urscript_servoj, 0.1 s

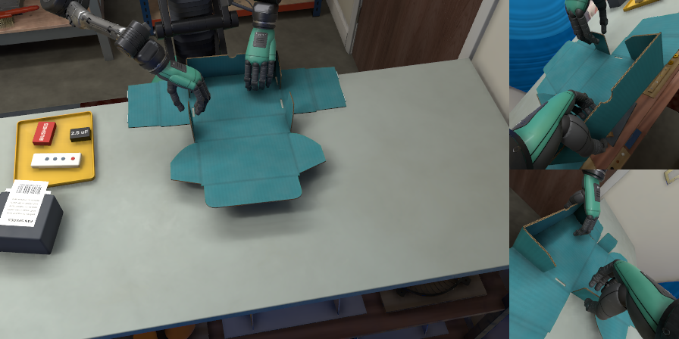R joints 55 28 -40 84 69 -74 -56, 583 -88 878, 25 -3 -97, 10 100 -1, 23, tips 15 28 124, 21 65 125, 4 66 125, -12 66 122, -28 68 110. L joints 20 29 -29 120 23 -78 17, 463 104 817, -1 0 -100, -92 39 1, 59, tips 15 -10 124, 22 -87 125, 4 -81 125, -12 -80 122, -28 -81 109. Torso joints 239. Base. Camera 1480 -145 1885, -55 14 -82, 23 97 1
servoj([0.9575, 0.4904, -0.7013, 1.4705, 1.2129, -1.2903, -0.9801]) # right
rq_move(195) # right
set_thumb([0.015, 0.028, 0.124]) # right
set_index([0.021, 0.065, 0.125]) # right
set_middle([0.004, 0.066, 0.125]) # right
set_ring([-0.012, 0.066, 0.122]) # right
set_little([-0.028, 0.068, 0.110]) # right
servoj([0.3471, 0.5021, -0.4978, 2.0916, 0.4069, -1.3662, 0.2924]) # left
rq_move(98) # left
set_thumb([0.015, -0.010, 0.124]) # left
set_index([0.022, -0.087, 0.125]) # left
set_middle([0.004, -0.081, 0.125]) # left
set_ring([-0.012, -0.080, 0.122]) # left
set_little([-0.028, -0.081, 0.109]) # left
set_torso([0.239])
set_base([0.000, 0.000, 0.0000])

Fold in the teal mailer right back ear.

servoj([0.9454, 0.4758, -0.7076, 1.4217, 1.2084, -1.2588, -1.0194]) # right
rq_move(213) # right
set_thumb([0.015, 0.031, 0.124]) # right
set_index([0.021, 0.060, 0.125]) # right
set_middle([0.004, 0.061, 0.125]) # right
set_ring([-0.012, 0.061, 0.122]) # right
set_little([-0.027, 0.062, 0.109]) # right
servoj([0.3527, 0.4979, -0.5047, 2.0714, 0.4111, -1.3786, 0.2897]) # left
rq_move(102) # left
set_thumb([0.015, -0.012, 0.124]) # left
set_index([0.021, -0.086, 0.125]) # left
set_middle([0.004, -0.082, 0.125]) # left
set_ring([-0.013, -0.079, 0.122]) # left
set_base([0.000, 0.000, 0.0001])
